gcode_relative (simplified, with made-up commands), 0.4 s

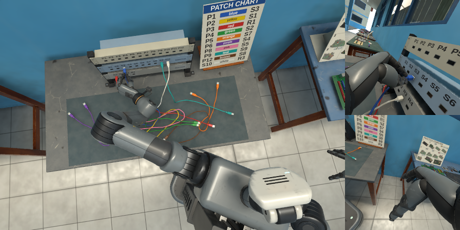R 310 -419 224, -7 29 -95, 98 18 -2, 96, tips 17 -13 122, 29 106 123, 6 107 125, -18 107 121. L 365 653 197, 79 49 -37, 41 -87 -27, 0, tips 16 -37 125, 24 -53 125, 6 -51 126, -13 -41 66. Base. Camera 62 264 1196, 20 8 -98, 37 -93 0

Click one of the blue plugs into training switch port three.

T2 G91 G1 X6.1 Y3.8 Z0.2 A0.0 B0.0 C0.0 S0.3
T2 M100 (thumb) 1.3 -5.0 -2.3
T2 M100 (index) -1.0 5.8 -1.4
T2 M100 (middle) 0.0 1.8 -1.5
T2 M100 (ring) 0.1 0.0 -2.3
M100 (base) -0.1 0.0 0.0
